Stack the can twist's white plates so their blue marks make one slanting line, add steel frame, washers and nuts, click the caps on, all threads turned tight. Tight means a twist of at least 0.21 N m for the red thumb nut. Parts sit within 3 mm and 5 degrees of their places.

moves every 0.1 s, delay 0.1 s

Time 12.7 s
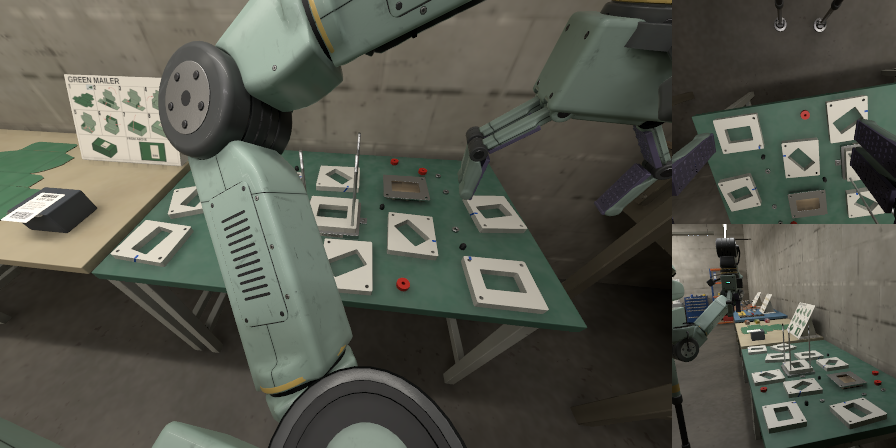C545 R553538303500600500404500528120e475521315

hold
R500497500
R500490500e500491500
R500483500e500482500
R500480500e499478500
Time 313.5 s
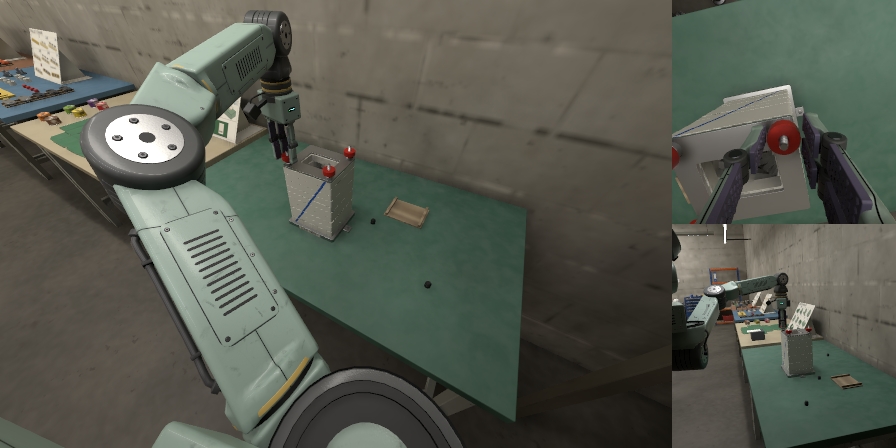C545 R470577396500600500422500562033e453532309

R500501500500498500500
hold
hold
R499500500500504500500
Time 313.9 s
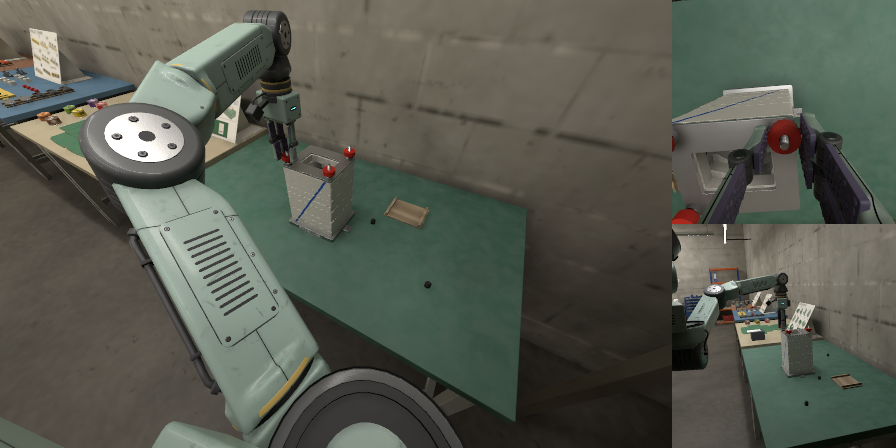C545 R470577397500600500419500558030e453532309

R499501500500525500500
R499501500500547500500
R499501500500559500500
R499501500500561500500
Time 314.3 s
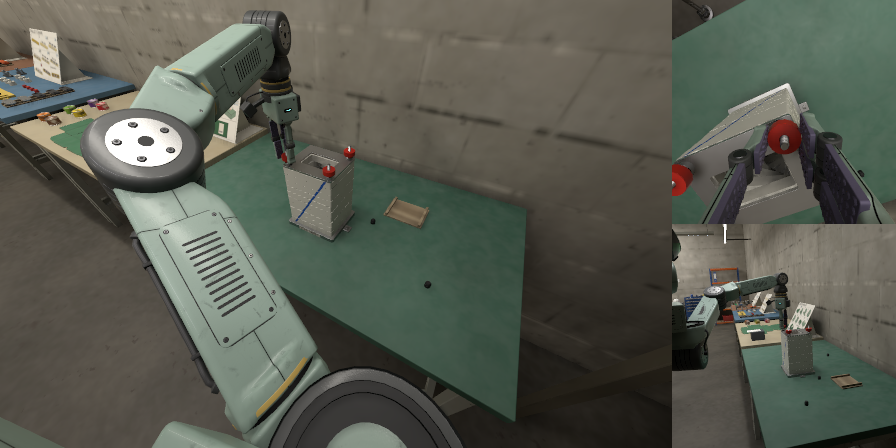C545 R470577397500600500453500588030e453534310

R499501500500560500500
R499501500500561501500
R499501500500560501500
R499501500500561500500
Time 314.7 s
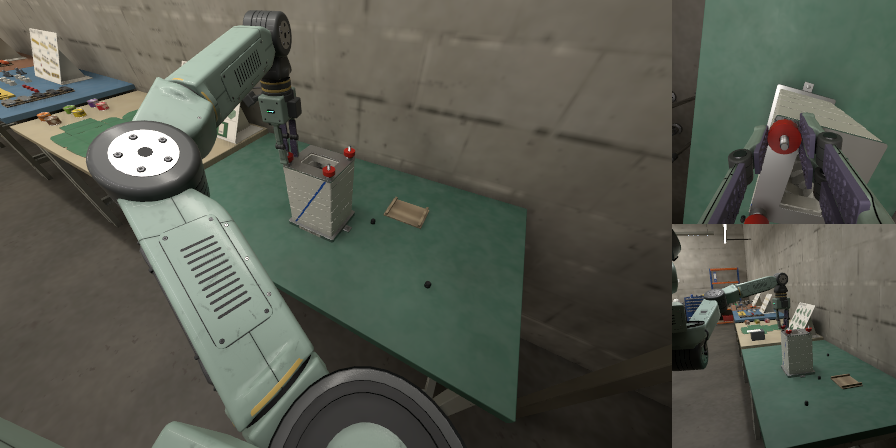C545 R470577396500600500537500593030e451537311

R499501500500561500500
R499501500500561500500
R499501500500561500500
R499501500500559500500
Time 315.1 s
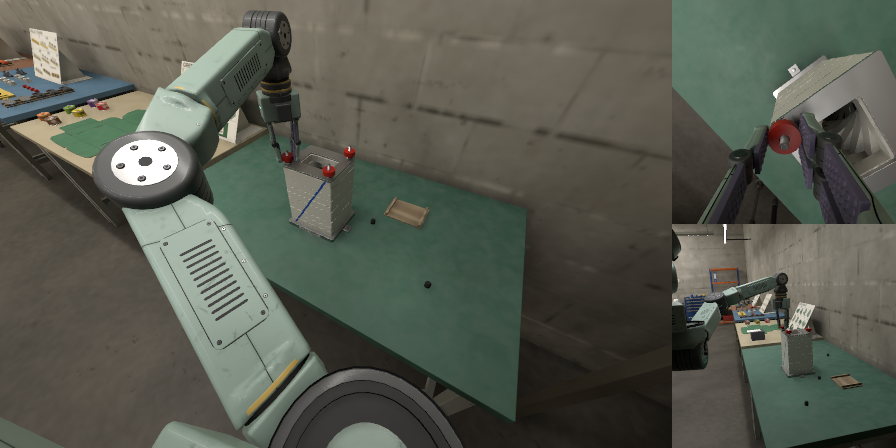C545 R470577397500600500596500529030e450540312

R499501500500559500500
R499501500500561500500
R499501500500560500500
R500501500500560500500
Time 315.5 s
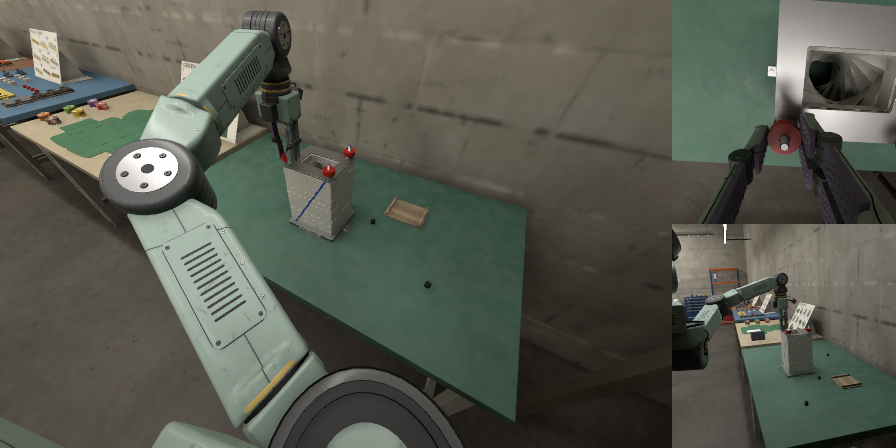C545 R470577397500600500583500445030e450543313

R500501500500560500500
R500501500500561500500
R499501500500560500500
R499501500500561500500
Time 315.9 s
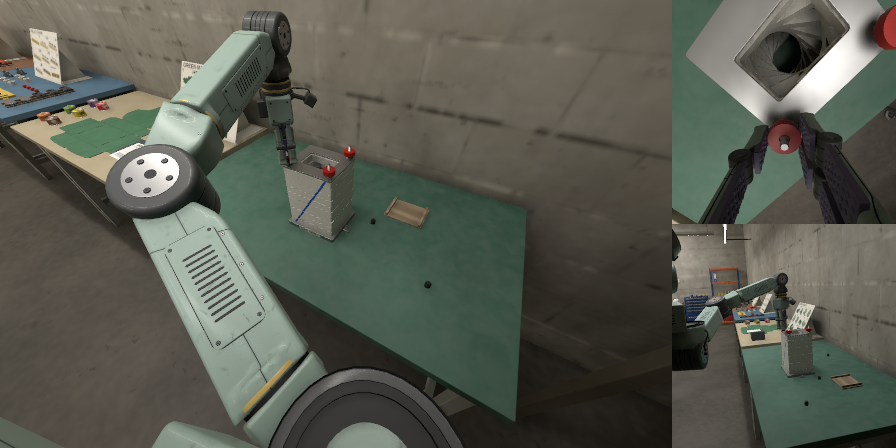C545 R470577397500600500511500401030e449545313

R500501500500562500500
R500501500500561500500e500500500
R500501500501559500500
R500501500501561500500
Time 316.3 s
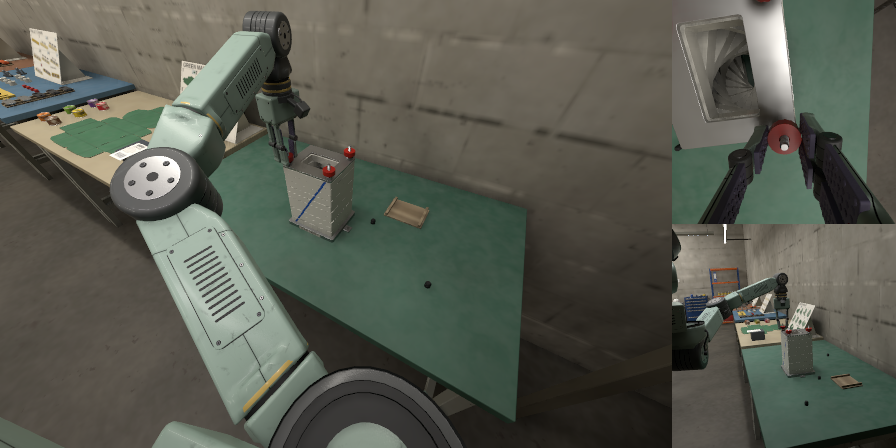C545 R470577397500600500430500428030e449546314

R499501500500561500500
R500501500500555500500
R500501500500535500500
R499501500500513500500
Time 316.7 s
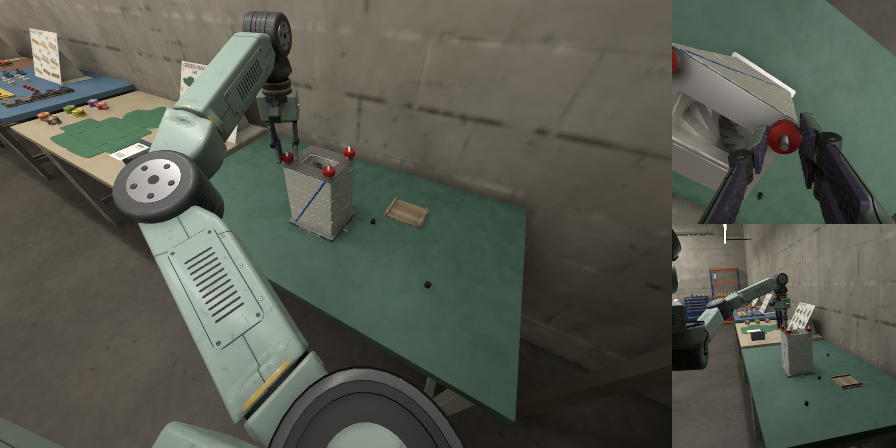C545 R470577397500600500400500503030e449547314

R499501500500503500500
hold
hold
R500501500500499500510
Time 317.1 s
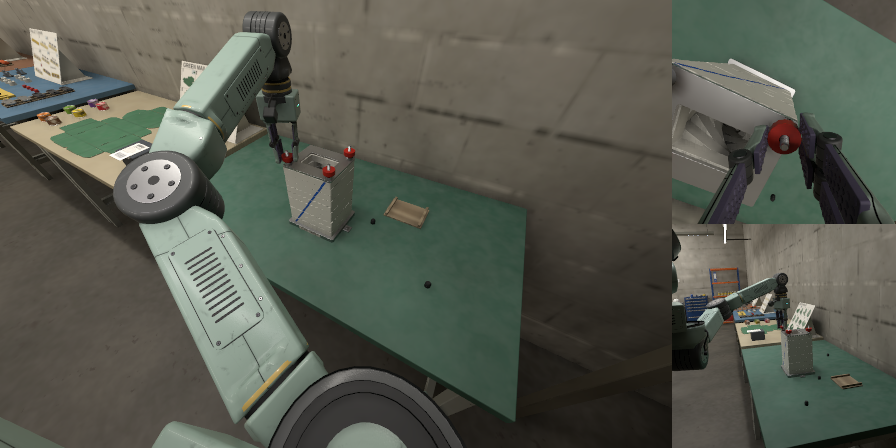C545 R470577397500600500400500509030e449548315

R499501500500499500507
hold
hold
R501499500500497500500
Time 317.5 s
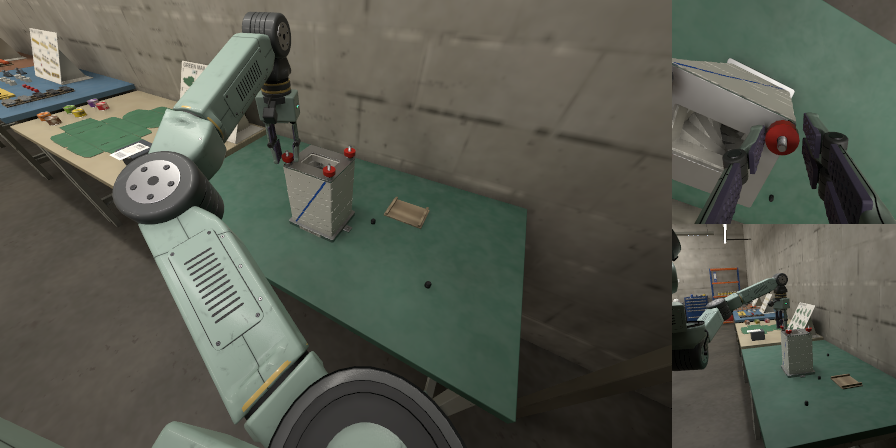C545 R470578397500600500400500508037e449548314

R501500500500477500500
R500500500500456500500
R500500500500444500500
R500499500500443500500e501491497
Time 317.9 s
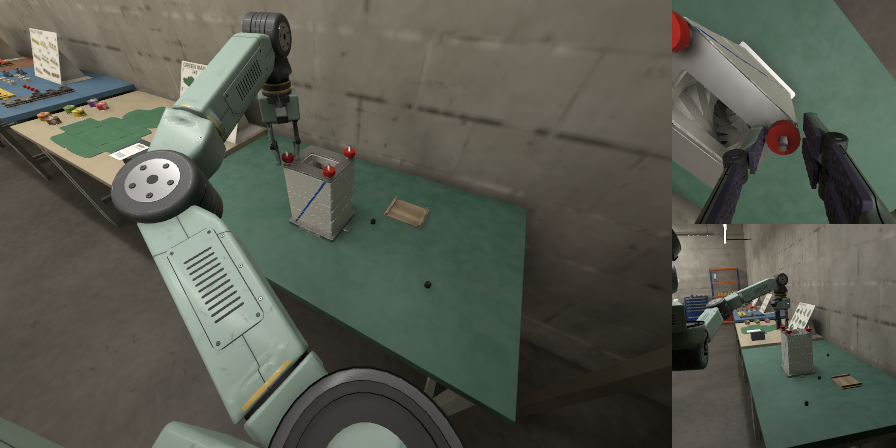C545 R470578397500600500406500466037e449547314

R500500501500443500500
R500500500501442500500
R500500500501442500500
R499499500500443500500
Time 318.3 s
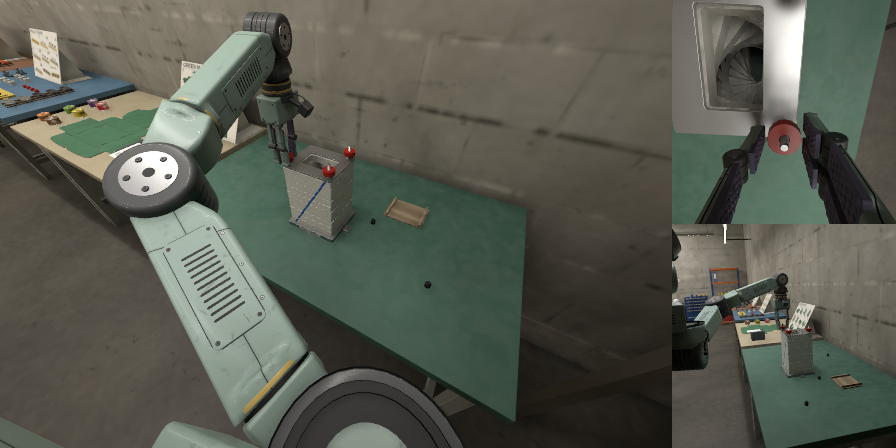C545 R470578397500600500463500407037e449544313

R499500500500443499500
R500500500500444499500
R500500500500443500500
R500500500500442500500
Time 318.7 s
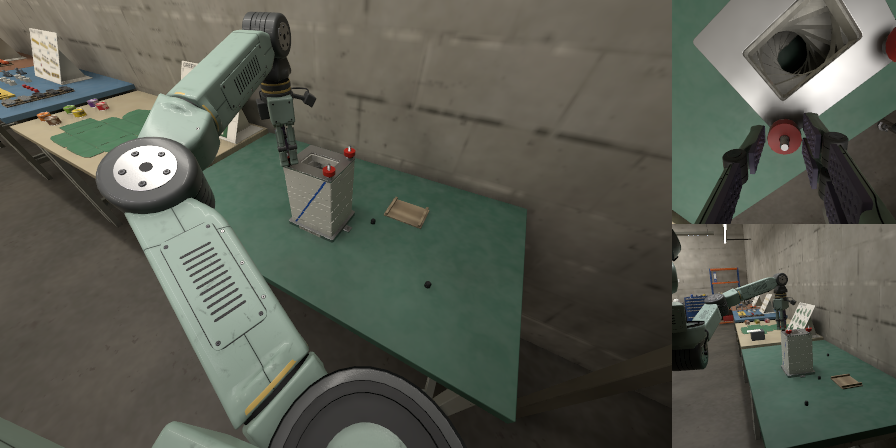C545 R470578397500600500544500410037e450542312

R500500500500443500500
R499500499500442500500
R500500500500442500500
R500500500500443500500
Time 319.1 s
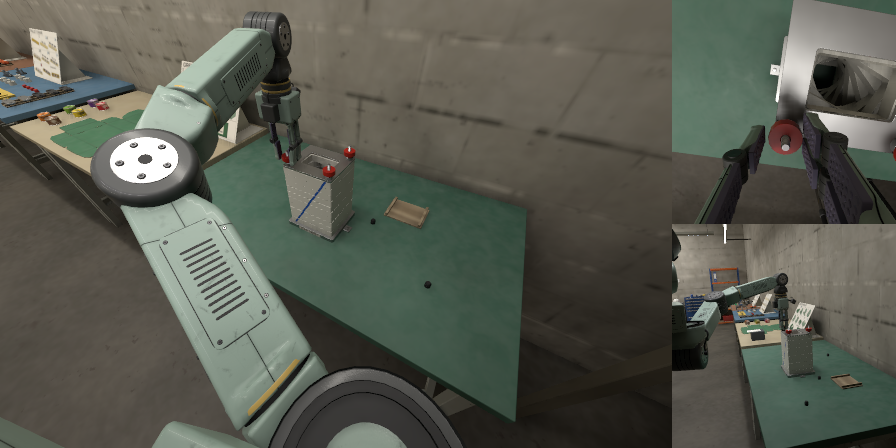C545 R469578396500600500596500473037e450539311

R500500500500443500500
R500499499501442500500
R500500500501442500500
R500500500500442500500
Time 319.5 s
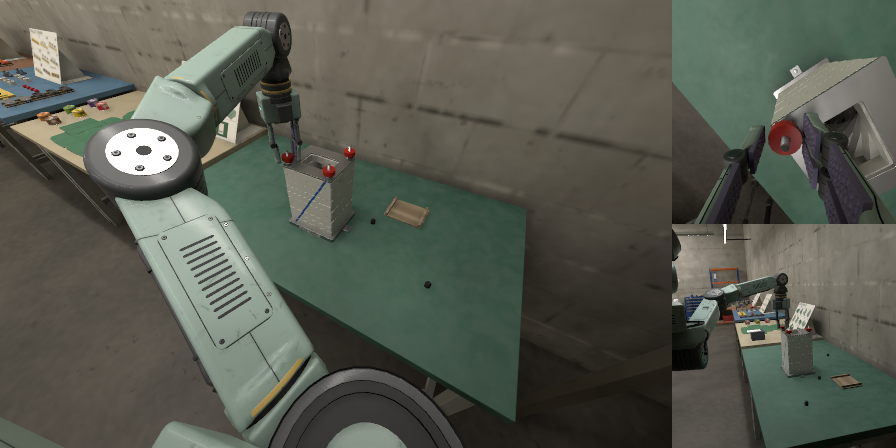C545 R470578396500600500585500553037e451536310

R501500500500443499500e502497500
R501500500500444499500e500501500
R500500500500443500500
R500500500500442500500e500500501
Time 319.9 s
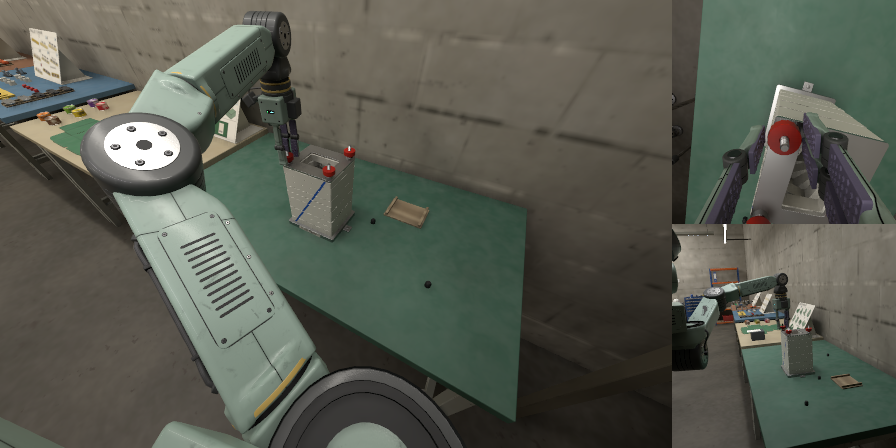C545 R470577396500600500517500599037e452535310

R501500500500443500500e498503501
R500500500500447500463
R500500500500465500500
R500500500
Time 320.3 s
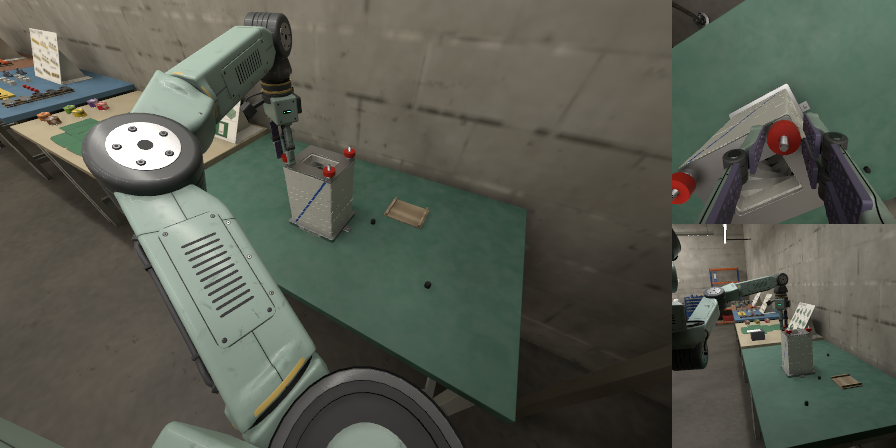C545 R470578397500600500443500582035e452535310

hold
R500500500500500500500
hold
R500500500500504500500
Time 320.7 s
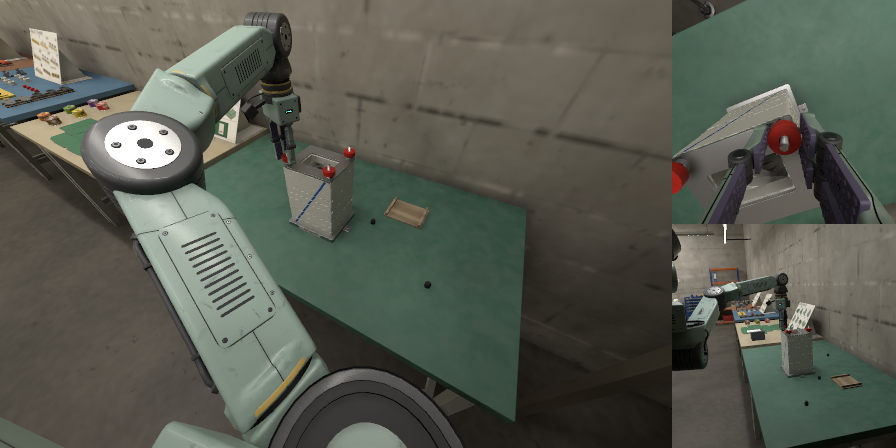C545 R470578396500600500439500579030e452534310

R500500500500524500500
R499500500500546500500
R499500500500556500500
R499500500500558500500
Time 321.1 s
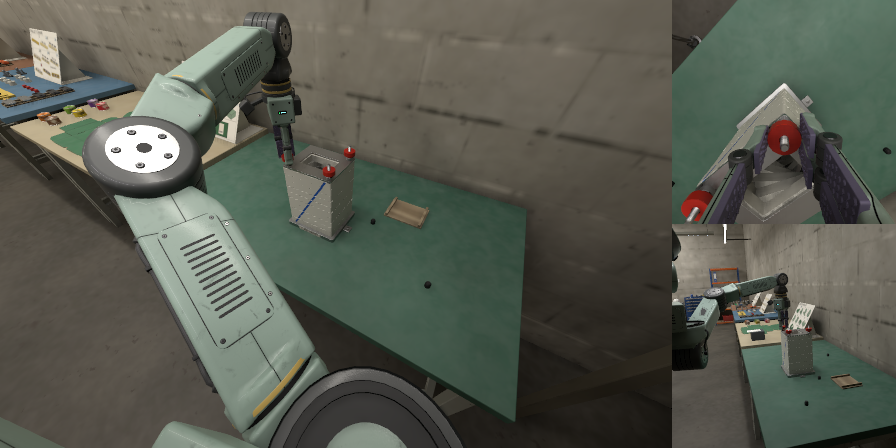C545 R470578396500600500480500598030e452536310

R500500500500559500500
R500500500500559500500
R499500500500559500500
R499500500500560500500
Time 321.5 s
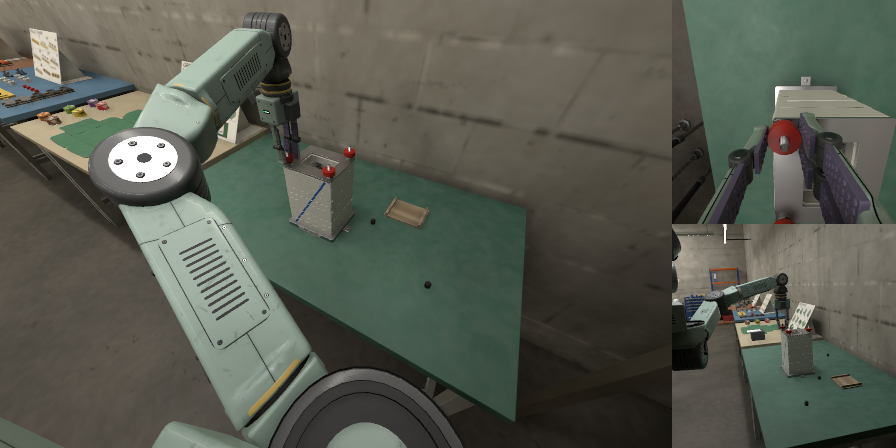C545 R470578396500600500560500580030e450539311

R499500500500560500500
R499500500500560500500
R499500500500559500500
R499500500500560500500
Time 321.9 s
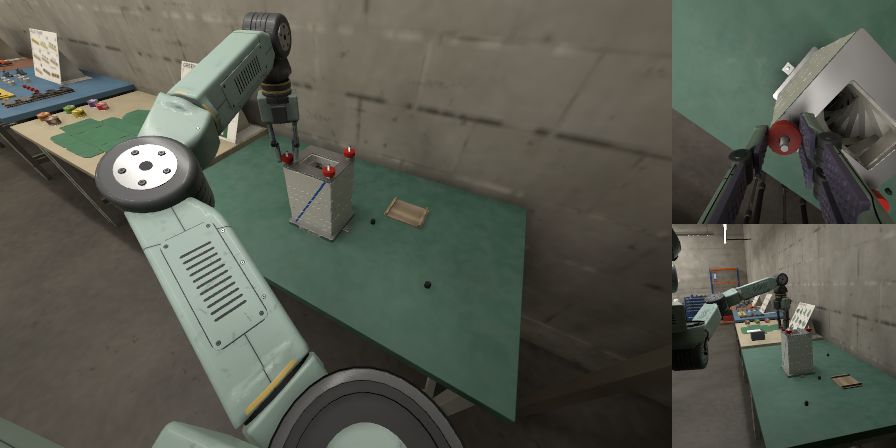C545 R470578397500600500600500505030e450542312

R499500500500560500500
R499500500500560500500
R499500500500561500500
R499500500500560500500
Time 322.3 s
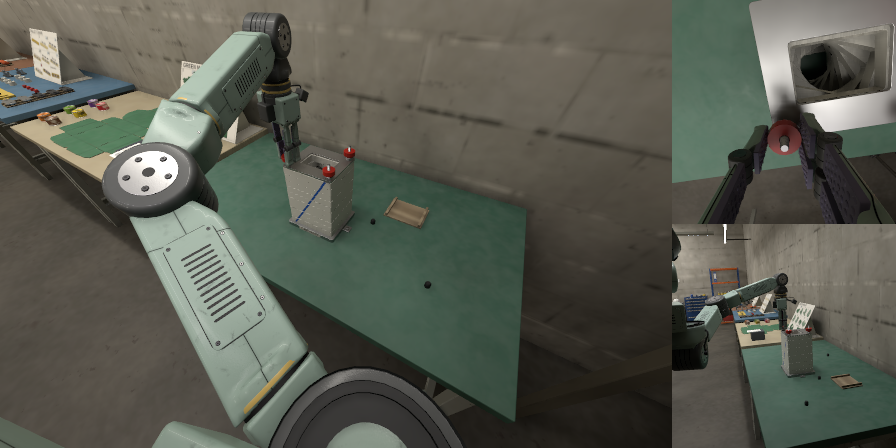C545 R470578397500600500569500428031e449544313

R499500500501560500500
R499501501501559500500
R499501501500549501500
R499501501500535501500
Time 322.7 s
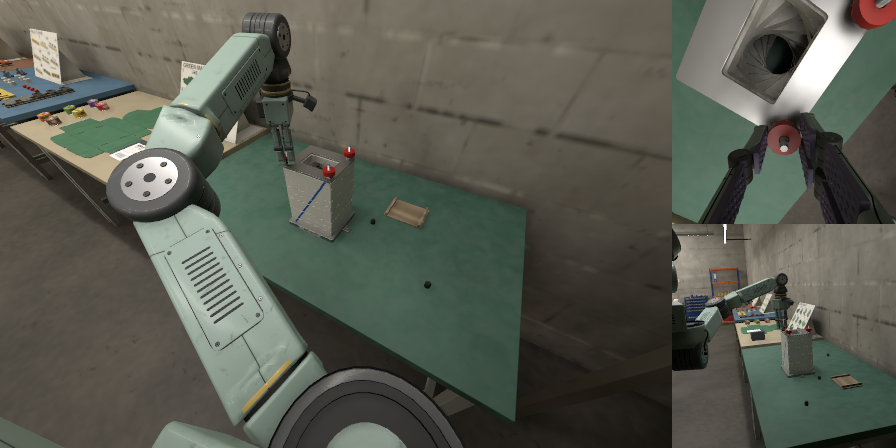C545 R470578397501600500494500400030e449546314

R500501500500524501500
R499500500500516500500
R499500500500511500500
R499500500500509500500
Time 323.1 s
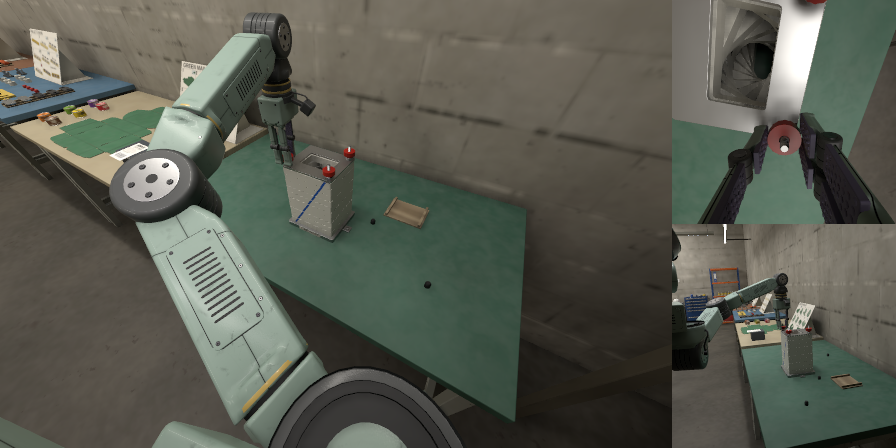C545 R470578397501600500464500407030e449547314

hold
hold
hold
R499500501501501501510
R499500501501501501509
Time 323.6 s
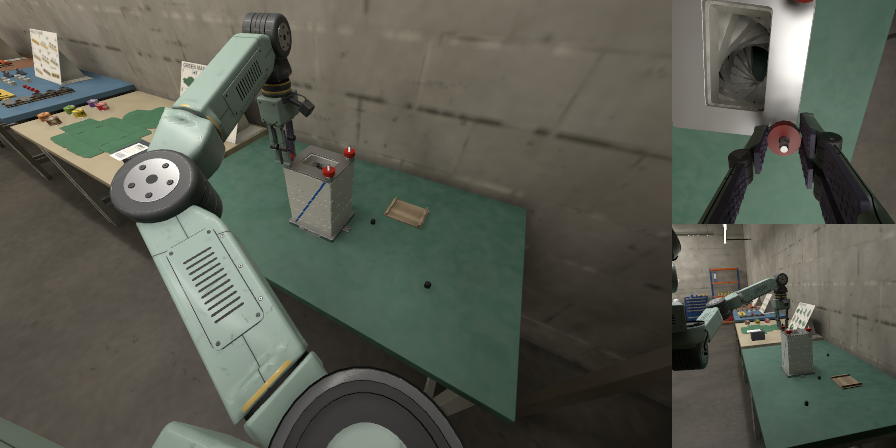C545 R470578397501600500459500409030e449547314

hold
R500500500
hold
hold
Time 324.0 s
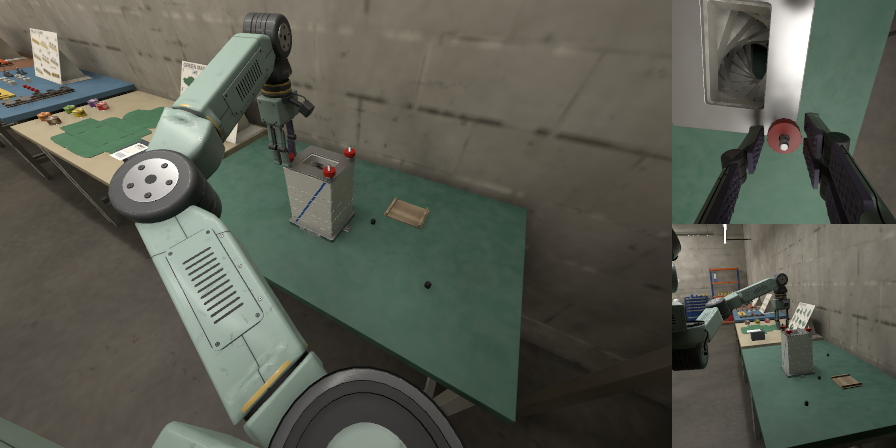C545 R470578397500600500459500409039e449547314

R500496500
R500489500
R501479500
R503474499500500500487
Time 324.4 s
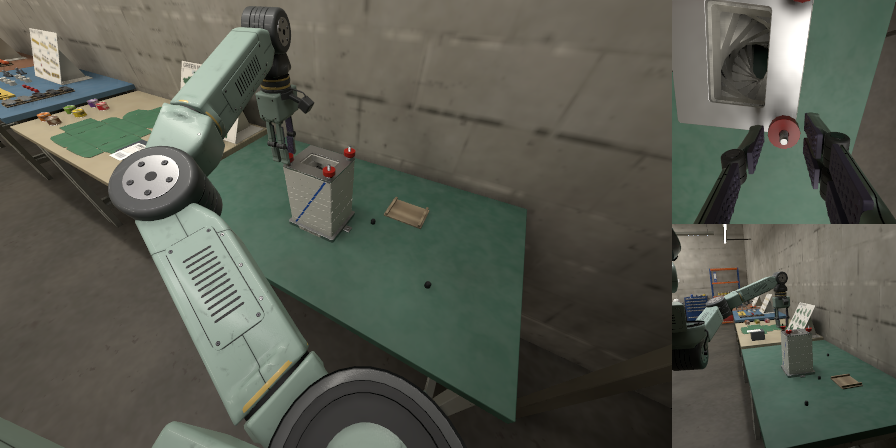C545 R470575397500600501459500409039e450546314

R511477491
R522484482
R536492473
R545497469499499500500
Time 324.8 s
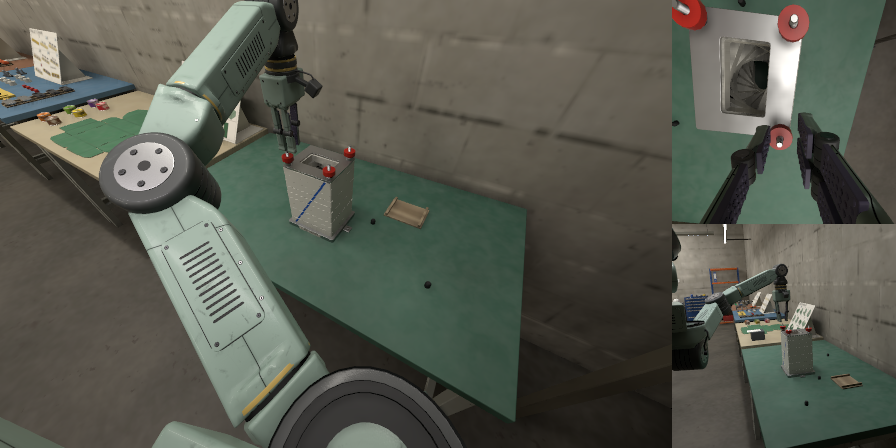C545 R476566392500600501459501409026e451541313

R549500472
R550501479499499499500
R551501489
R550501499
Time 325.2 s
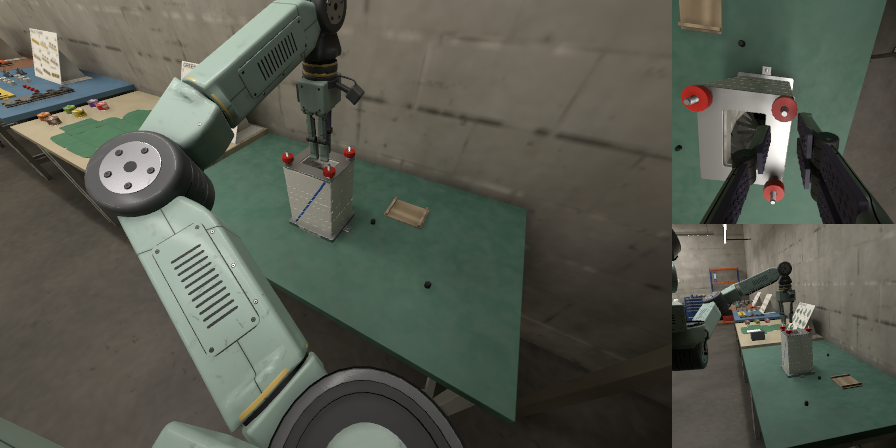C545 R497566381499600501460500408026e450540311

R550501508499499499500
R549503515
R544509521
R538516523501499500500
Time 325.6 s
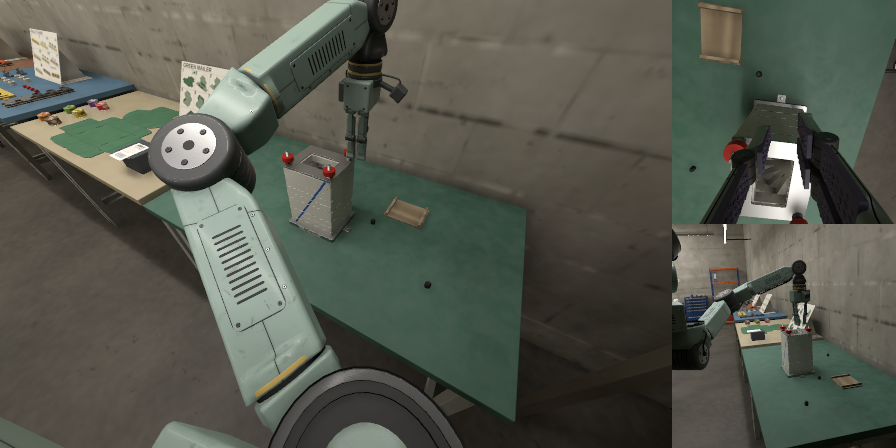C545 R517567385500600499461499408026e462538319

R530524520
R525531517
R518541513
R511548509501499499500
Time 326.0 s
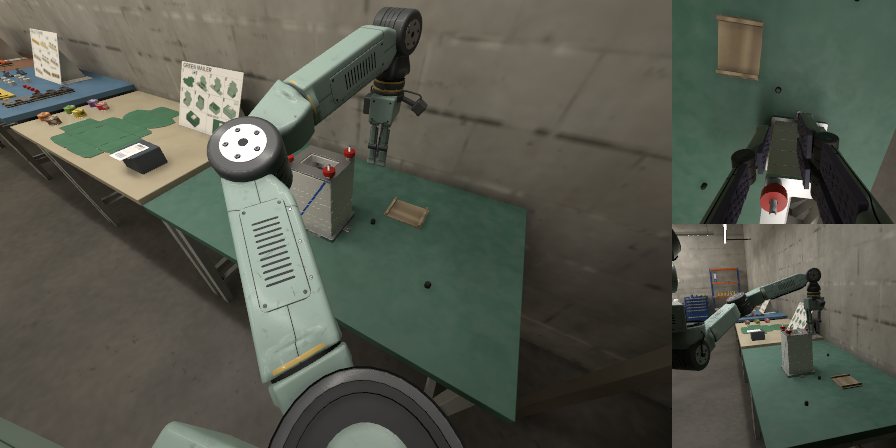C545 R530578393500600500462500408026e473542327

R505554504
R501558501500499500500
R500560500500499500500
R500560500
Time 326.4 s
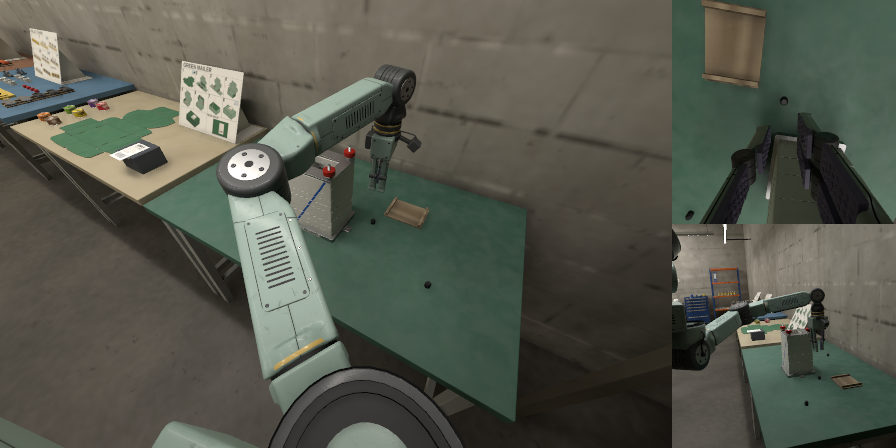C545 R532602395500600500463500407026e471553330

R499557500
R499550500
R500535500
R501521500
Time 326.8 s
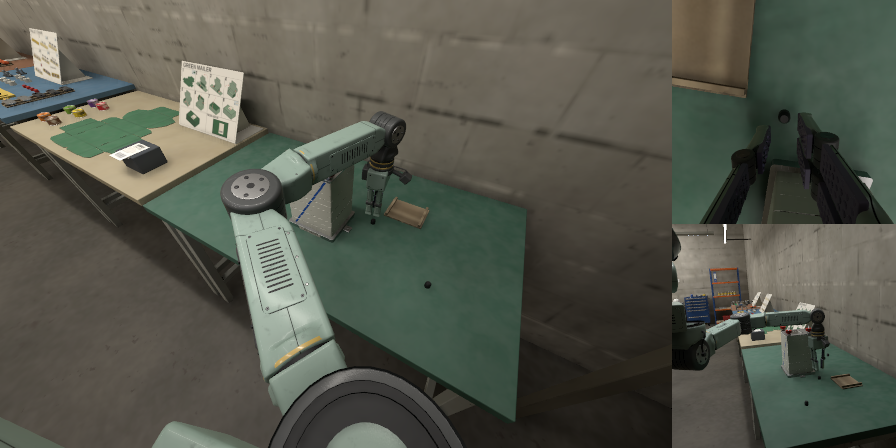C545 R532624395500600500463500407026e468565331

R500508500
hold
hold
hold
Re501495500
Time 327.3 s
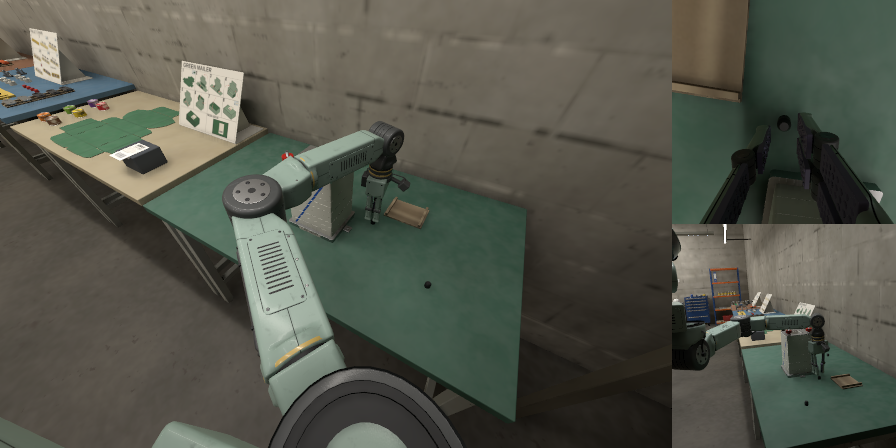C545 R532628395500600500463500407026e467567331

Re502484499
Re504473498
Re505470497
Re507472497
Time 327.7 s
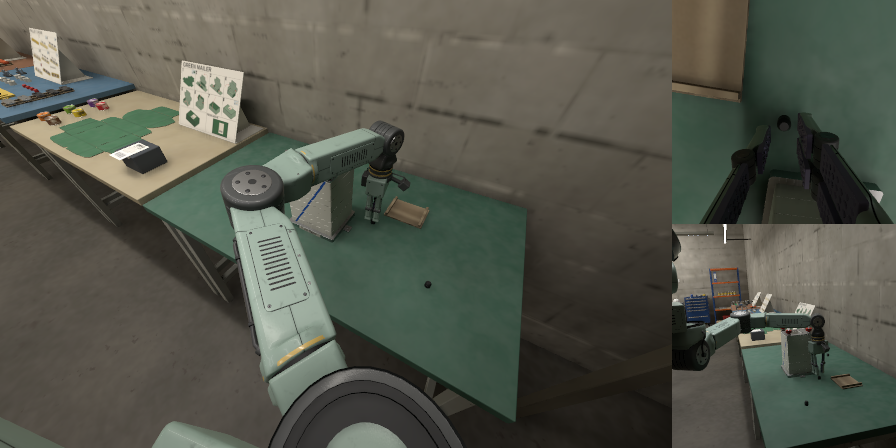C545 R532628395500600500463500407026e468561331

Re507476497
hold
hold
hold
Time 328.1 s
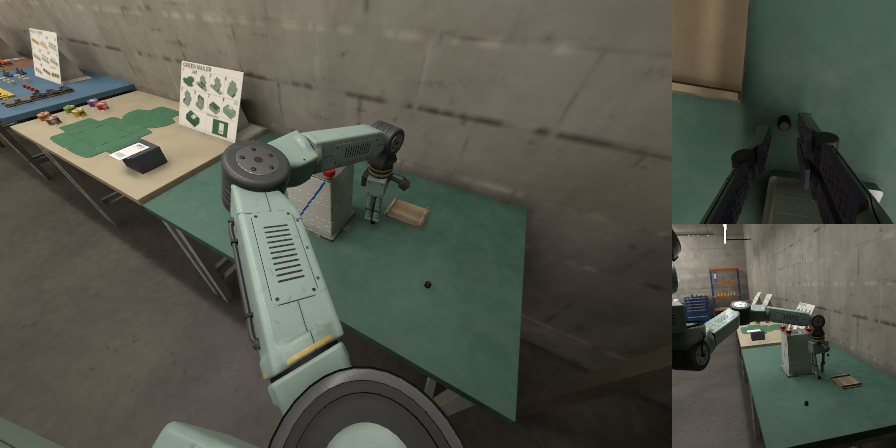C545 R532627395500600500463500407026e471552330

hold
R501503500
R501507500
R501513500
R501516500
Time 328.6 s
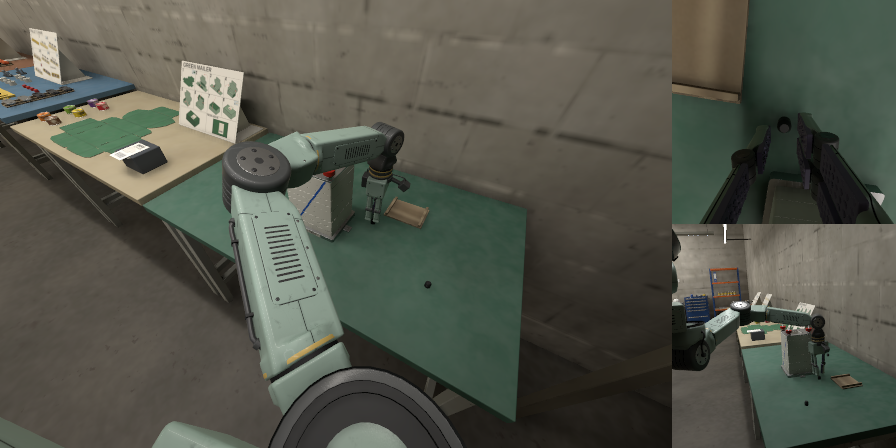C545 R532629395500600500463500407026e471552330

R501514500
R500509500
R500505500
hold
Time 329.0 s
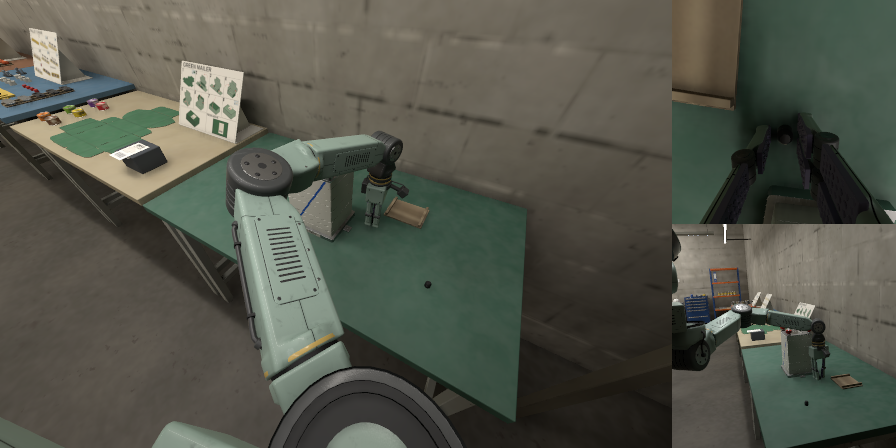C545 R532634395500600500463500407026e471555331

hold
R500499500500499500474
hold
R500500500500500500500
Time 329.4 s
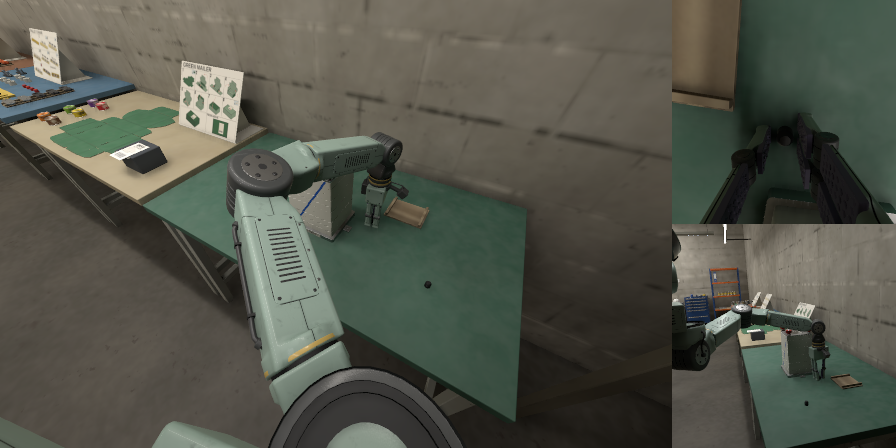C545 R532635395500600500464500407026e471555331

hold
hold
hold
hold
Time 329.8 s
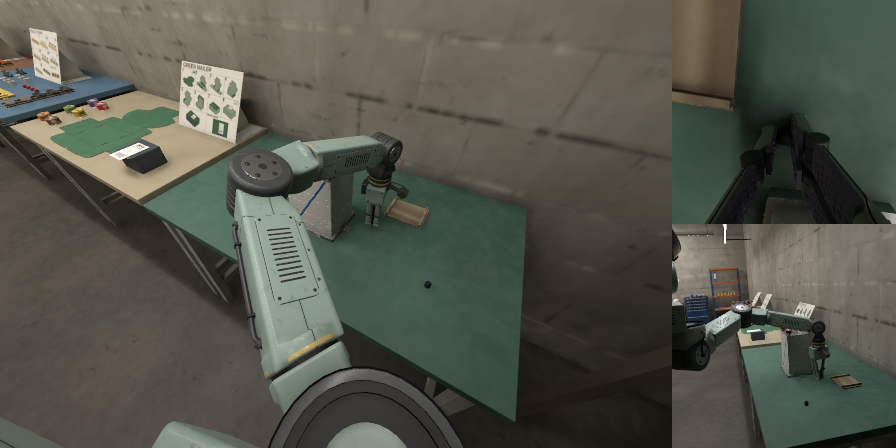C545 R532635395500600500464500407014e471555331

hold
hold
hold
R500496500
R500489500
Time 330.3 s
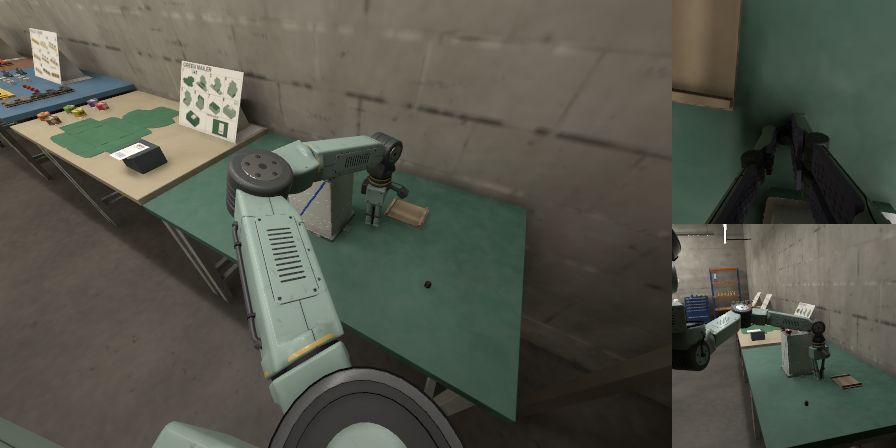C545 R532635395500600500464500407014e471555331

R499476500
R498463501
R496449502
R495441502
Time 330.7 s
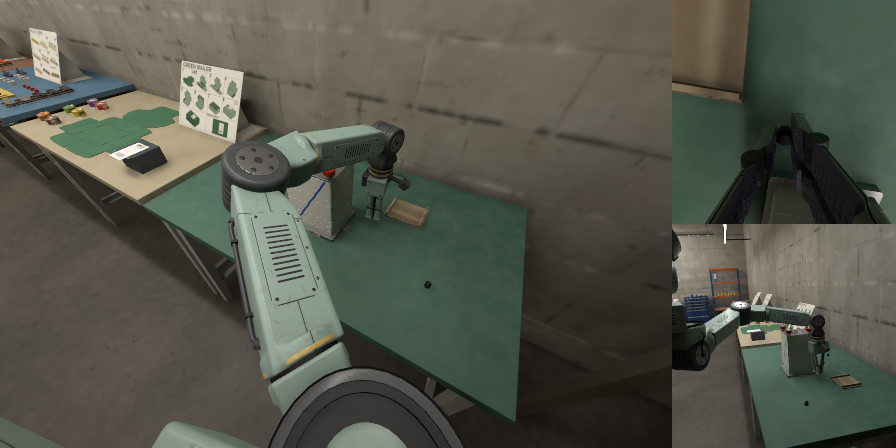C545 R532625395500600500464500407014e471551329

R494436502e501482494
R494436502e503485495
R494436502
R494437502
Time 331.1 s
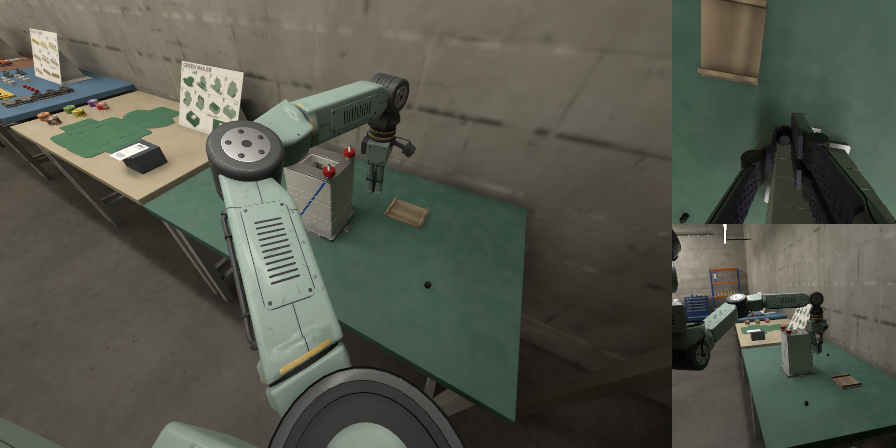C545 R529599396501600500464501407014e471542326

R491439504
R486444506
R475459510
R464473514
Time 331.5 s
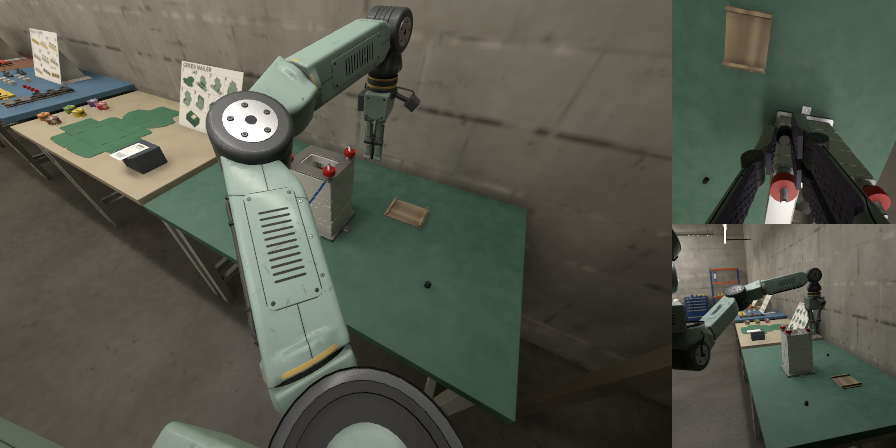C545 R526573397501600500464500407014e476533324

R460488516
R467497514
R481501508
R493501503
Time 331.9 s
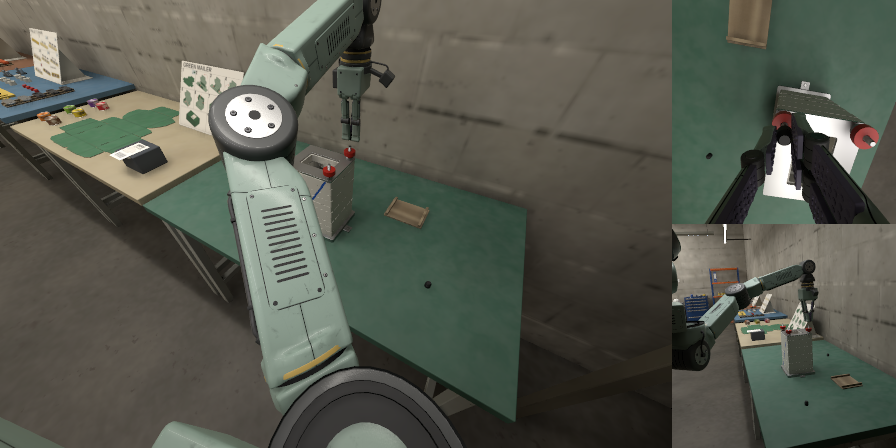C545 R511566403501600500464500407014e477533324

hold
hold
R502502499
R503503499
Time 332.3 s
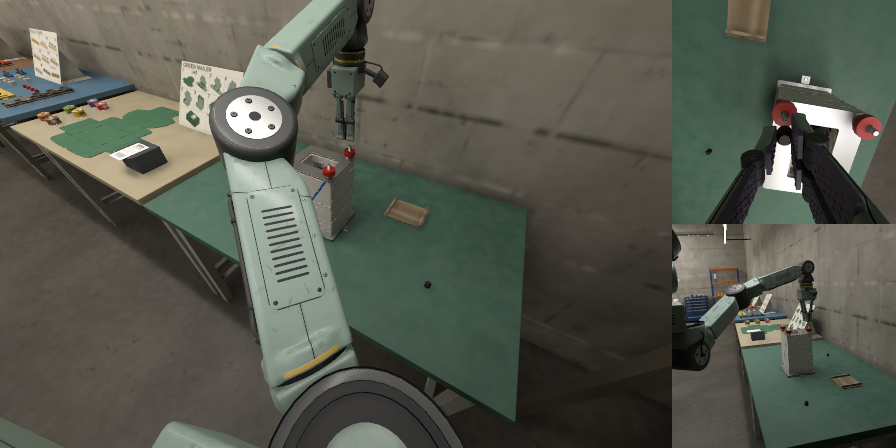C545 R509566404500600500464500407014e477533324

R504506498
R505508498
R503510499
R502510500
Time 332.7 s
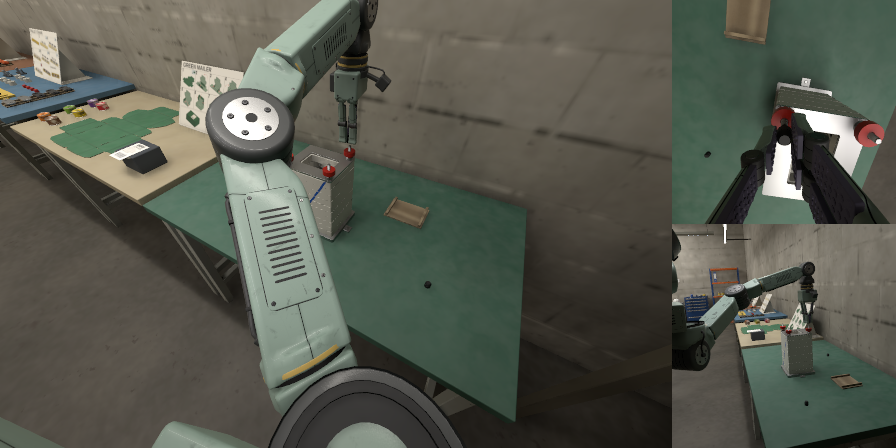C545 R511568403500600500464500407014e476533324

R500510500
R500508500
R500507500
R500506500
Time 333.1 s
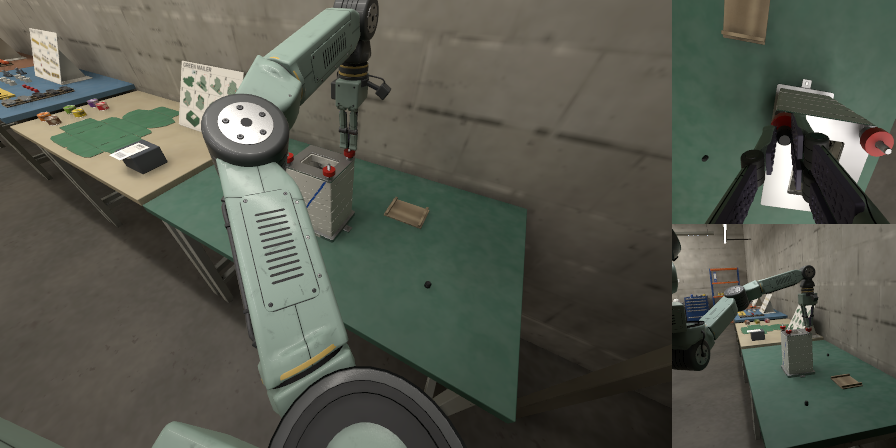C545 R511572403500600500464500407014e474535324

R500506500
R500507500
hold
hold
R500505500
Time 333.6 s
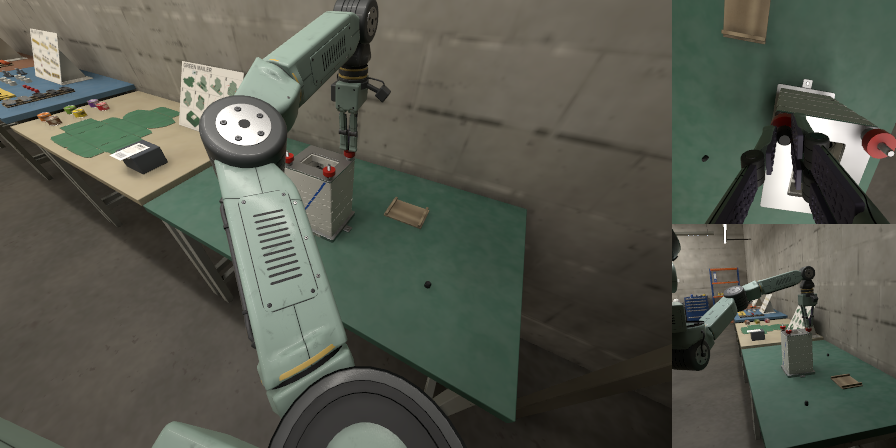C545 R511573403500600501464501407014e474535324

R500504500
R500502500
R500499500
R500498500
R500497500
hold
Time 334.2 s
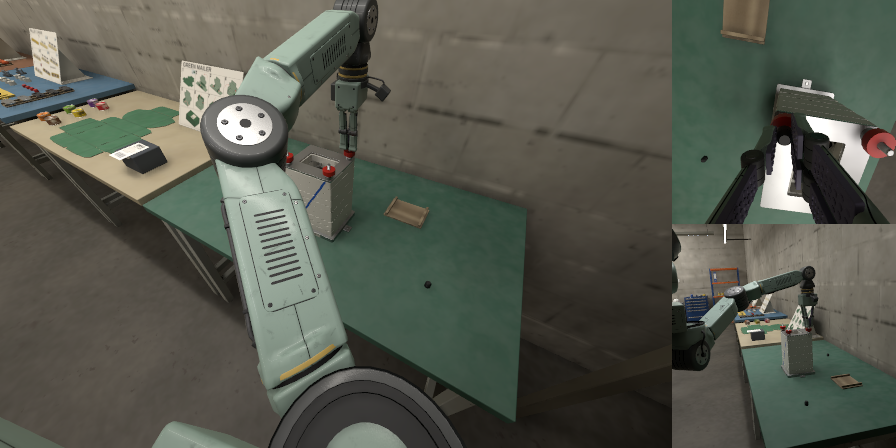C545 R511572403500600500464500407014e474535324

hold
R500496500500500500512
hold
hold
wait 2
